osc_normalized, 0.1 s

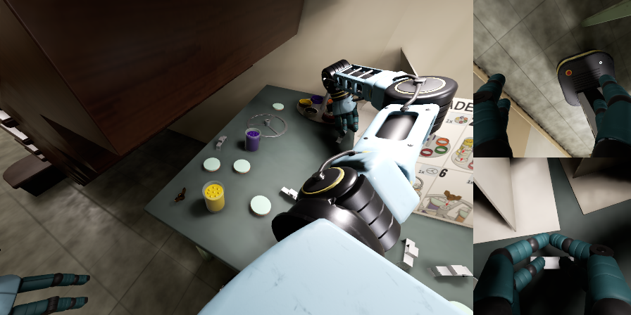R 137 -737 57, -57 -5 -82, -9 100 0, 0, tips 19 -9 127, 19 4 125, -19 16 130, -19 -17 130. L 364 178 50, 0 0 -100, -34 -94 0, 112, tips 19 66 131, 19 -66 131, -19 -66 131, -19 66 131. Base. Head -47 46. Camera 107 -61 440, 47 -51 -72, -73 -68 0

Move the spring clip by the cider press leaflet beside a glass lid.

[0.040, 0.138, 0.005, 0.001, 0.001, -0.073, 1.00, 0.000, -0.014, 0.004, 0.000, 0.018, 0.012, 0.000, 0.012, 0.006, 0.000, -0.010, 0.006, 0.000, 0.000, 0.000, 0.000, 0.000, 0.000, -1.00, 0.000, 0.000, 0.000, 0.000, 0.000, 0.000, 0.000, 0.000, 0.000, 0.000, 0.000, 0.000, 0.000, 0.000, 0.000, 0.000, 0.000]
